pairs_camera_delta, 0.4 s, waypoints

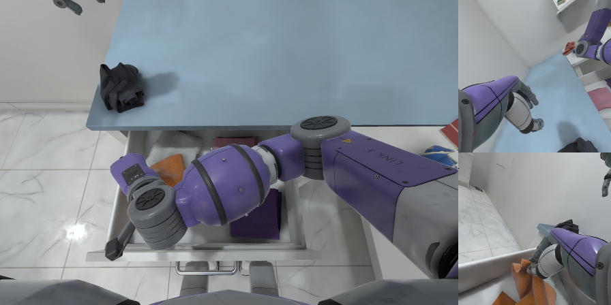R -223 66 466, -24 24 94, -61 -79 4, 1, tips 16 35 125, 21 51 126, 4 51 126, -13 47 121. L -242 -258 324, 24 26 93, -91 40 12, 31, tips 15 -24 124, 21 -70 125, 4 -70 125, -12 -70 122. Base. Head 0 69. Camera 1251, 0 -36 -93

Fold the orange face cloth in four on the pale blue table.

R: position x=+10 y=-19 z=-29 rotation rx=+2.0 ry=-2.2 rz=-11.1 grip=-1 thumb thumb_x=+3 thumb_y=+37 thumb_z=-18 index index_x=-2 index_y=-22 index_z=-10 middle middle_x=+1 middle_y=-10 middle_z=-6 ring ring_x=+0 ring_y=+0 ring_z=+0 | L: position x=+0 y=+0 z=+0 grip=-1 thumb thumb_x=+0 thumb_y=+0 thumb_z=+0 ring ring_x=+0 ring_y=+1 ring_z=+0
